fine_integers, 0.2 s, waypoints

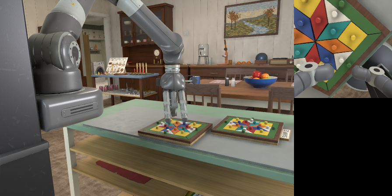R 483 -115 105, -4 -1 -100, -77 -64 3, 26, tips 0 -26 158, 30 125 157, 0 24 160, -30 123 159. Base. Camera -268 -619 357, 75 64 -19, 64 -77 -4
48301,-11492,10497,28239,-13219,-449,2650,0,-2619,15792,3035,12492,15664,0,2361,16024,-3034,12267,15887,0,0,0

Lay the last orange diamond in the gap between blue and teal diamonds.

45802,-11764,13232,28008,-13562,-565,2642,0,-2605,15797,3034,12525,15625,0,2371,16015,-3034,12473,15693,24,0,4
